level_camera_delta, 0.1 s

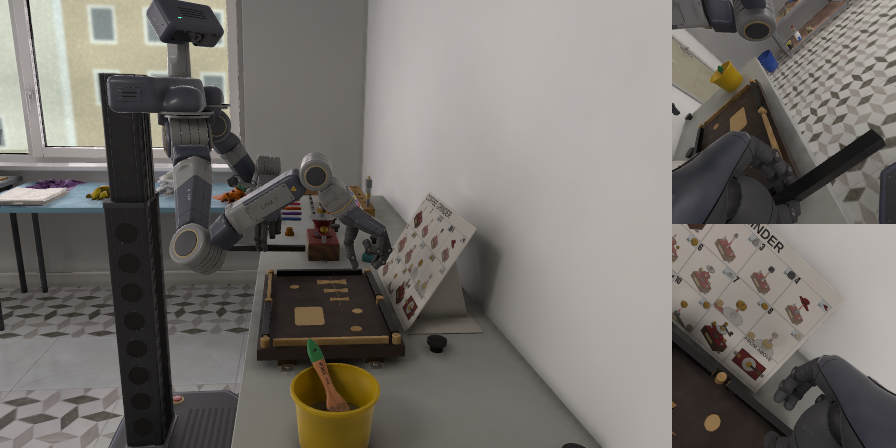R 73 373 1056, 1 100 1, 98 -1 20, 30, tips 15 24 124, 24 69 125, 7 69 125, -10 40 66, -21 39 59. L -198 442 1369, 1 100 0, -8 0 100, 10, tips 15 -32 124, 24 -57 125, 7 -57 125, -10 -43 56, -22 -41 51. Base. Camera 555, 1 26 96, 100 -2 0

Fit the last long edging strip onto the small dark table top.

R500500500500500500501t500500500i500500500m500500500l500500500 L500500500500500500490t501482494i498509497m498510496r500500500l501500500 B510442501
